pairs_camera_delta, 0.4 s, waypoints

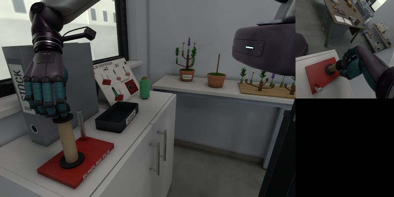R -210 23 403, 1 93 36, 29 34 -89, 40, tips 12 19 124, 21 75 125, 4 74 125, -12 70 122, -27 72 109. Base. Camera 344, -1 -93 -36

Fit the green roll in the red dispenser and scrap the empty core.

position x=-1 y=-1 z=+1 rotation rx=+0.8 ry=+48.3 rz=+19.1 grip=+7 thumb thumb_x=+2 thumb_y=-4 thumb_z=+0 index index_x=+0 index_y=+4 index_z=+0 middle middle_x=+0 middle_y=+4 middle_z=+0 ring ring_x=+0 ring_y=+9 ring_z=+0 little little_x=+0 little_y=+9 little_z=+0 | base forward=+0 left=+0 turn_left=+0.0
